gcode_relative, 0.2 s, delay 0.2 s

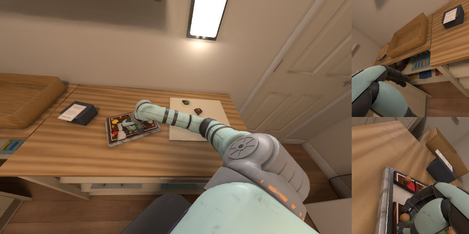R 527 -156 38, 0 0 -100, 78 62 0, 16, tips 13 24 104, 20 52 105, 5 53 105. L 375 417 302, 0 0 -100, -100 0 0, 81, tips 13 10 103, 18 -89 104, 3 -90 105. Base. Head -42 42. Camera 125 -55 578, 46 -50 -73, -67 -74 9

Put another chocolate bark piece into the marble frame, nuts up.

T1 G91 G1 X0.0 Y-0.1 Z2.5 A0.0 B0.0 C0.0 S24.2
T1 M100 (middle) 0.0 -1.2 0.0
